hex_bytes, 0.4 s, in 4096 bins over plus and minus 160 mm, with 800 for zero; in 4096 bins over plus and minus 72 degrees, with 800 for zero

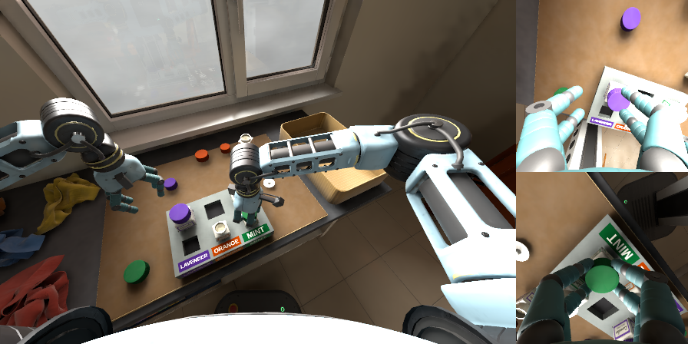R -24 484 232, 0 100 0, -31 0 -95, 21, tips 19 -18 130, 19 19 130, -19 20 130, -19 -20 130. L -296 390 234, 0 100 0, 73 -1 68, 51, tips 19 34 131, 19 -34 131, -19 -34 131, -19 34 131. Base. Head 0 51. Camera 582, 0 78 63, 100 0 0

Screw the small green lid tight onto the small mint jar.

8017FF7FA8057FEAFCF1680080080080080080080080080080080080080080080080080080089F800800800800800800800800800800800800800800800800800
